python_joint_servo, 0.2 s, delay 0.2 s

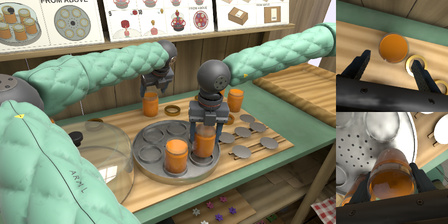R joints 113 34 -108 119 -76 77 -71, 637 -37 107, 0 0 -100, -48 -88 0, 66. L joints 104 23 -102 87 78 -72 66, 946 5 131, 45 0 -89, 0 -100 0, 80. Torso joints 497. Base. Camera 191 332 559, 74 -39 -54, -45 -89 3
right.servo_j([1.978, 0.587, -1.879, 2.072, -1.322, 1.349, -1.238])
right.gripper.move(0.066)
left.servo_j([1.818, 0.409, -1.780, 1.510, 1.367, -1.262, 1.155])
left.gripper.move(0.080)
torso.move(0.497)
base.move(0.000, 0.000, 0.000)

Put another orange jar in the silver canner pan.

right.servo_j([1.979, 0.574, -1.874, 2.082, -1.319, 1.346, -1.191])
right.gripper.move(0.056)
left.servo_j([1.817, 0.408, -1.780, 1.510, 1.361, -1.258, 1.156])
